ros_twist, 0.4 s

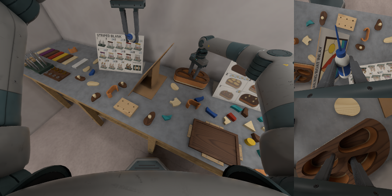R 773 -366 56, 0 0 -100, 91 40 0, 48. L 659 71 378, 0 0 -100, 15 99 0, 37. Base. Head 0 52. Camera 134 -2 580, 62 0 -79, 0 -100 0

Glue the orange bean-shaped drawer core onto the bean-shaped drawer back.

right_twist: {linear: {x: -0.069, y: 0.025, z: 0.147}, angular: {x: -0.02, y: 0.00, z: -0.62}}
right_gripper: {position: 0.048}
left_twist: {linear: {x: -0.001, y: 0.000, z: 0.000}, angular: {x: 0.00, y: 0.00, z: 0.00}}
left_gripper: {position: 0.027}
cmd_vel: {linear: {x: 0.000, y: 0.000}, angular: {z: 0.000}}
head: {pan: 0.00, tilt: 0.00}
